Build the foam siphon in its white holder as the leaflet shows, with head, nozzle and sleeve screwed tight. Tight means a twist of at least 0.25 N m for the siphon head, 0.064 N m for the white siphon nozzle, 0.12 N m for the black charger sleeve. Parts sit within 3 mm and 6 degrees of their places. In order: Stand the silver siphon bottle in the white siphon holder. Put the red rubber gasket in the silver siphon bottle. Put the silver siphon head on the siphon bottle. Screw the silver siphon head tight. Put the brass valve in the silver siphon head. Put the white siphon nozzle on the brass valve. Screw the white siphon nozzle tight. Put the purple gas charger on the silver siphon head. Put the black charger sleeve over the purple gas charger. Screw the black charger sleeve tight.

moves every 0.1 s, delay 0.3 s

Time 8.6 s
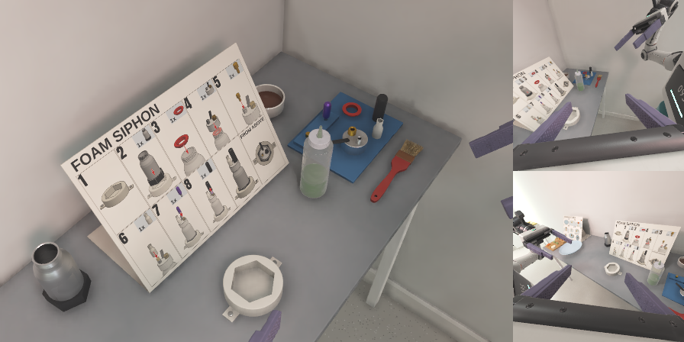C551 R573632349415552489507532595128e659662380 L521645302535548581593490465128e474676215

hold
B505500497
B518500489
B533499479
B545499471
L499501503 B550499468
B547499470
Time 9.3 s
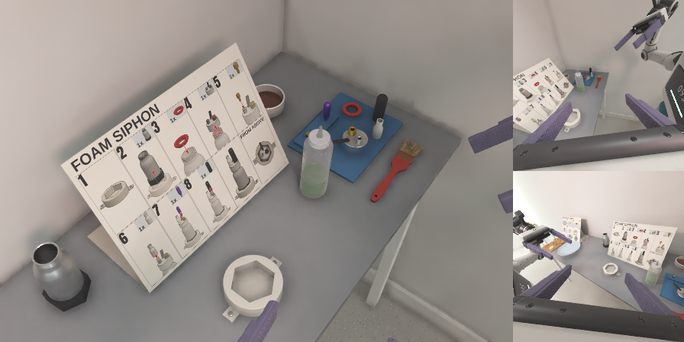C551 R571632354415552492510532594128e658662383 L517645309538548580592491462128e467676224

B537499476
B522499485
hold
hold
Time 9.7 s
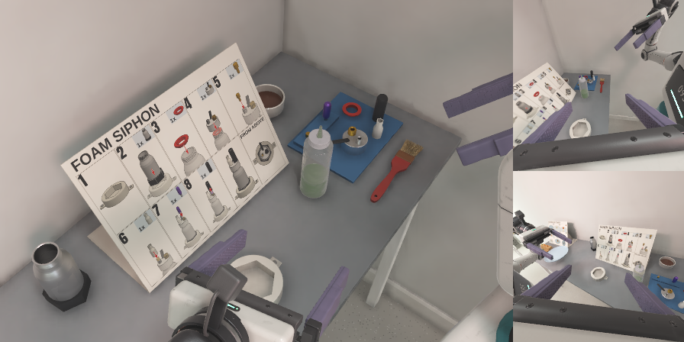C551 R565633372415552499519532593128e655662392 L508645332545548575588490454128e451676251

hold
L499500500
hold
hold
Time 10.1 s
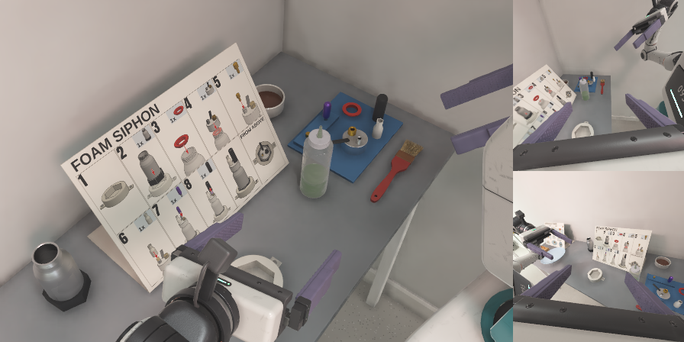C551 R566632373415552500519532593128e656662393 L508645333546548575588490453128e450676254

hold
L489503502500498501500
L477507504499496501500
L465513506498495501500
L456517508498492502476
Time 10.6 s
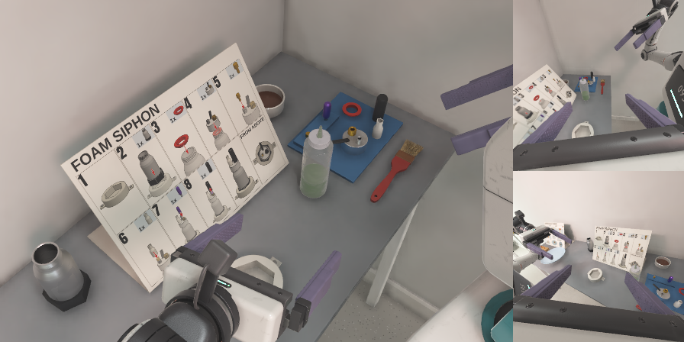C551 R566632373415552500520532593128e656662393 L507645334545548575588490453128e450677253

L453521507498490503500
L453524506498489503500
L453526506498488503500
L453527506497488502500e509512486
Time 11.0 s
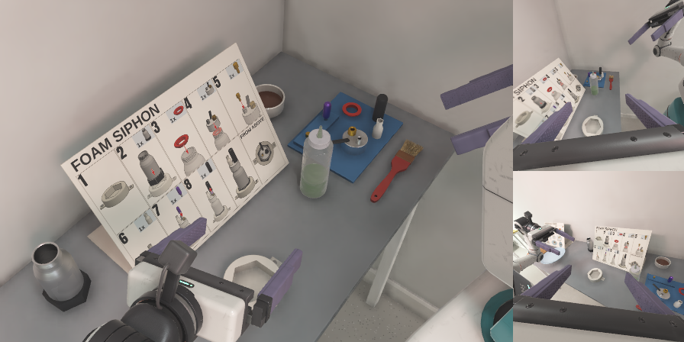C551 R566632373415552500520532593128e656662393 L490651337536551578592491463128e453681245

L454528504497487502500e509511488
L454529503497486502500e509510486
L454528502497485503500e508507487
L454528502497484502500e508507490
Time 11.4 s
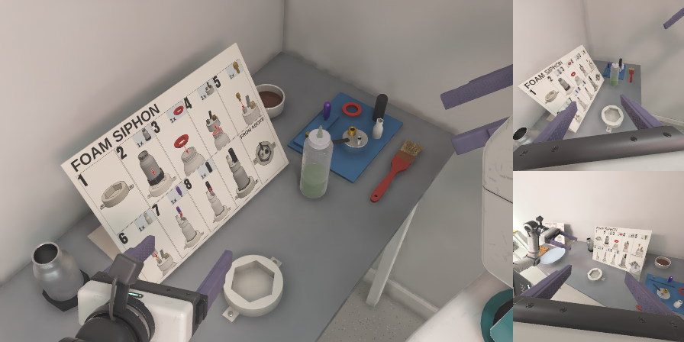C551 R566632373415552500520532593128e656662393 L469663339521554581598493479104e457687238

L453528502497483502500e507507493
L454527503497483502500
L456526503498482501500
L458525504498482501500
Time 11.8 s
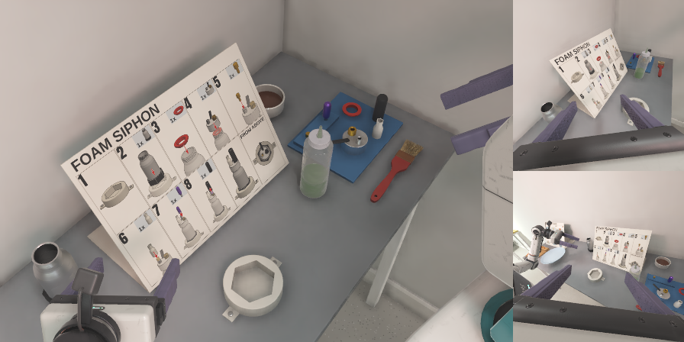C551 R566632373415552500520532593128e656662393 L449676340501558581600496502104e460690233

L462524506497482501500
L465521508498482501500
L470520510498483500500
L475518511498484500500
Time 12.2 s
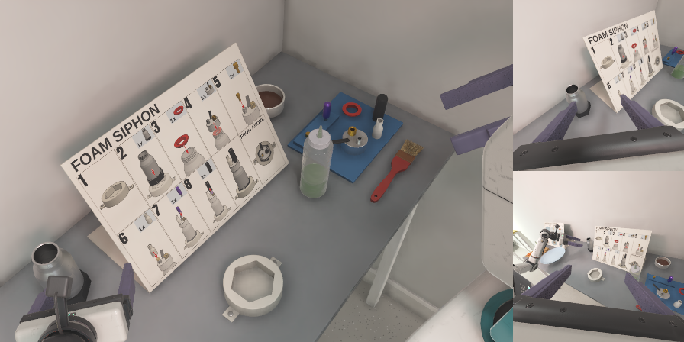C551 R566632373415552500520532593128e656662393 L429688341478562576596498529104e462692234

L483514510499487501500
L490509508499491501500
L496504504500495500500
hold
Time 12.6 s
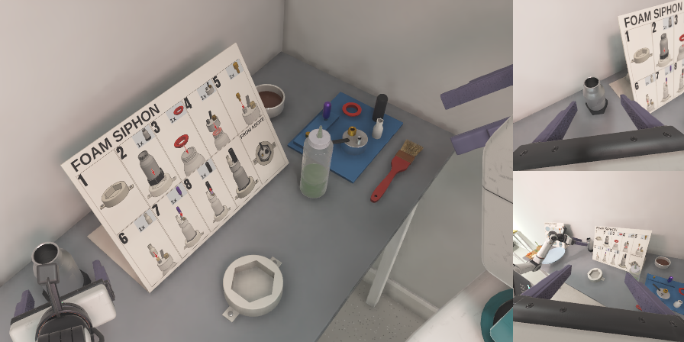C551 R566632373415552500520532593128e656662393 L416697345461564566586500552104e462695241

hold
hold
L497504505
L494509510
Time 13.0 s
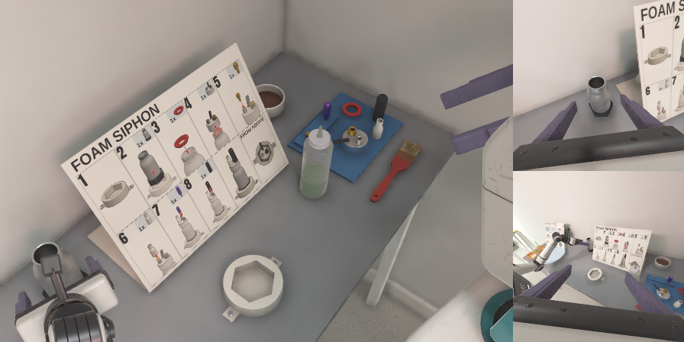C551 R566632373415552500520532593128e656662393 L415698347456564563582500557104e462696243

L492512514
L490515517
L489516517
L489517516
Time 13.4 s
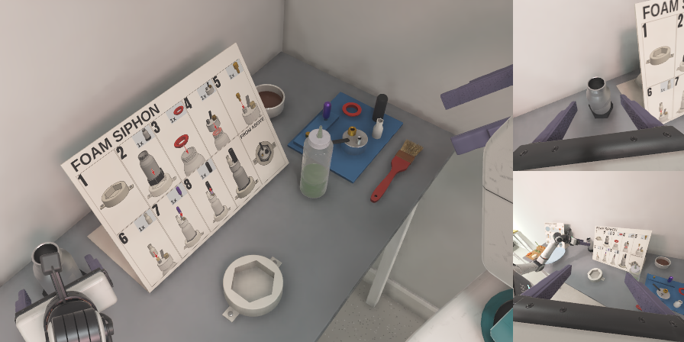C551 R566632373415552500520532593128e656662393 L413701350456564563582500557104e462696246

L490514514
L492512512
L494509509
L495507506
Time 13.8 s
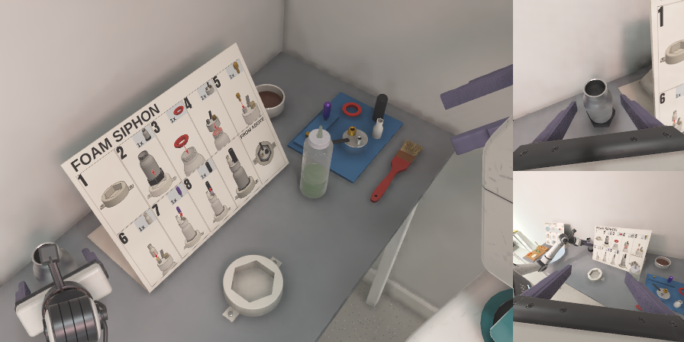C551 R566632373415552500520532593128e656662393 L408708357457564563582500557104e463698252

L498504504
hold
hold
L500500499500500500460
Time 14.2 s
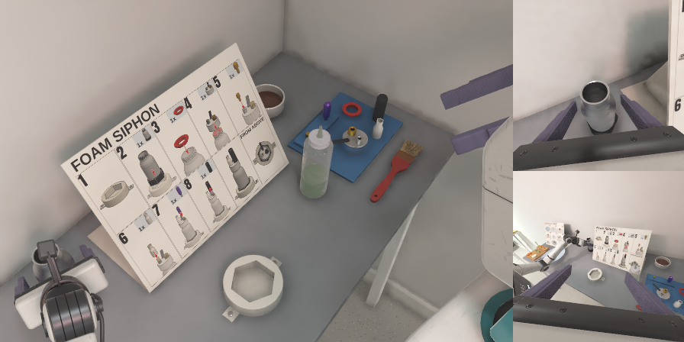C551 R566632373415552500520532593128e656662393 L405712361456564563582500557104e463698255

L500500499500500500460
L500500500500500500460
hold
L500500500500500500460
L500500500500500500460
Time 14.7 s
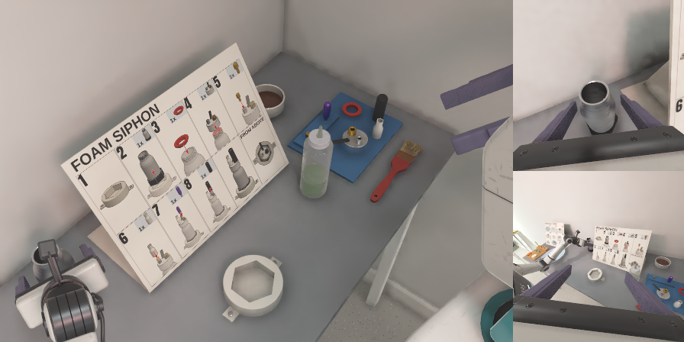C551 R566632373415552500520532593128e656662393 L405712361456564563582500557099e463698255

L500500500500500500490
L500500500500500500490
L500500500500500500490
hold
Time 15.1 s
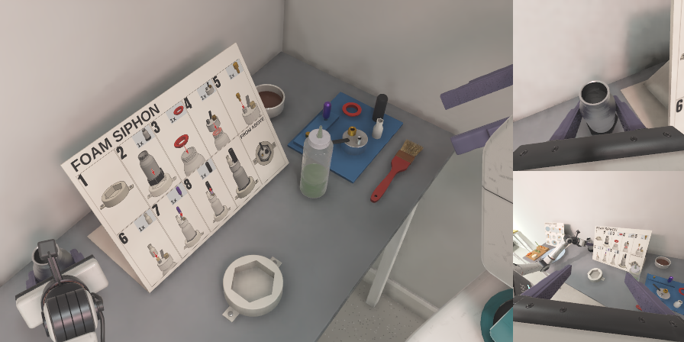C551 R566632373415552500520532593128e656662393 L405712361456564563582500557068e463698255

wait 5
L500492500500501500500
L501483500500502500500e496495503
L507476498500508500500e494493498
L517476494500513500500
L530479488501516501500
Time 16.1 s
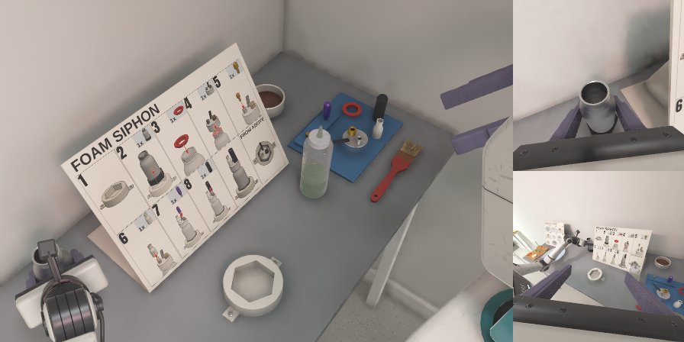C551 R565632373415552500520532593128e656662393 L405710361457564563583500556068e462697255

L542483484500518500500
L550486484500518500500
L554488486500517500500
L556491489500516500500
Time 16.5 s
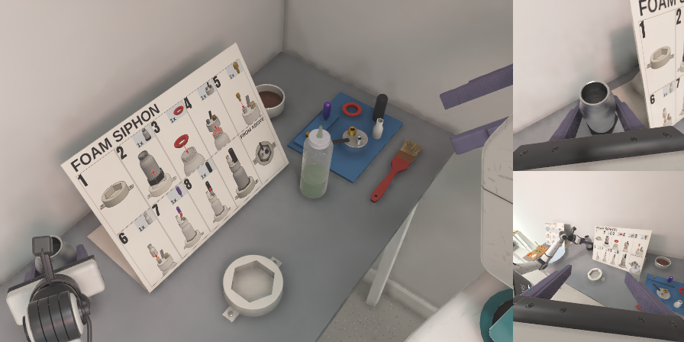C551 R565632373415552500520532593128e656662393 L416701357471564571593500538068e460694247

L557492492500515500500
L557493495500515499500e504503494
L558492499500515499500
L558492503500514500500
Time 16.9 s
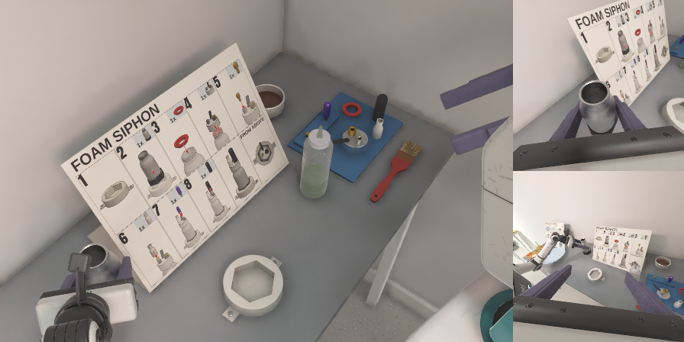C551 R565632373415552500519532593128e656662393 L439697351489564576599501514068e461693237

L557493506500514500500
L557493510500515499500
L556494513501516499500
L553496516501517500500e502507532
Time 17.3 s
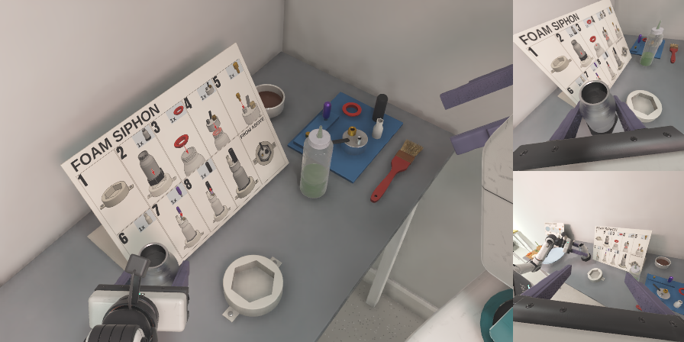C551 R565632373415552500520532593128e656662393 L465694352506564576600501492068e462695240

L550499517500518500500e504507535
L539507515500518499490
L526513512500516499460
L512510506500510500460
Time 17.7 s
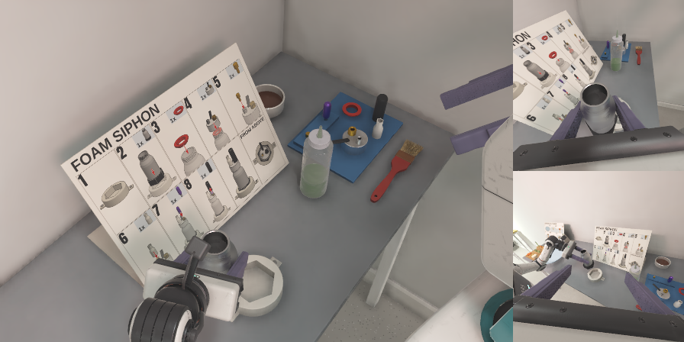C551 R566632373415552500520532593128e656662393 L489691358525564573595501467058e462697254

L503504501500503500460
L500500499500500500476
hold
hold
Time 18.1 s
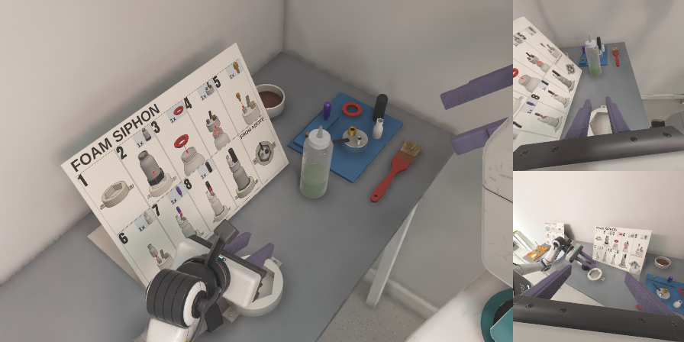C551 R566632373415552500520532593128e656662393 L499696362538564566586500450018e463698258

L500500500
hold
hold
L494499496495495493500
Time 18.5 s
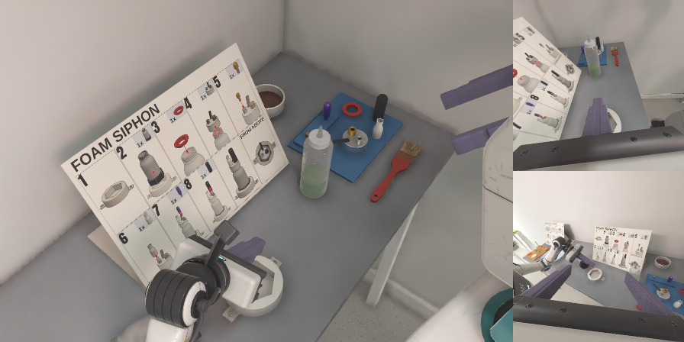C551 R566632373415552500520532593128e656662393 L499695362538564567587500450000e463698258

L486497490489489485500
L476494484484484479500
L468493479479479474540
L464492476476476472540
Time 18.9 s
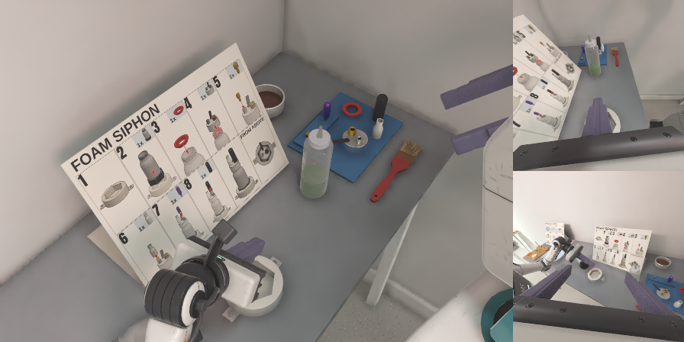C551 R566632373415552500520532593128e656662393 L497695361540565565589491455000e463697257

L462493475474476473540
L460496474473475474540
L459499474473474475540e491485492
L461502474473474476540e488479487
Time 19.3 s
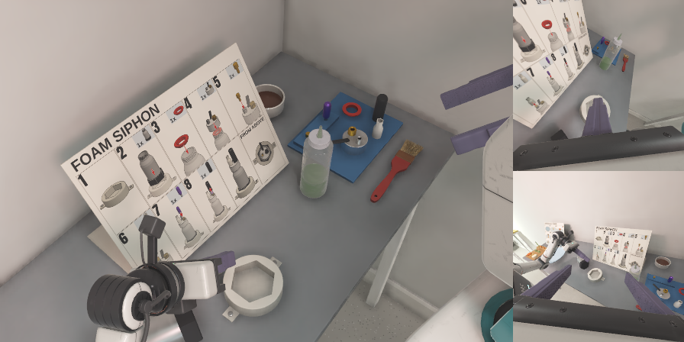C551 R566632373415552500520532593128e656662393 L483692351546568558584447495012e458692253

L462505476472474478540e487475486
L464510477471474480523e488473488
L467513479470473481500e490477492
L472515482470472482500e492480496
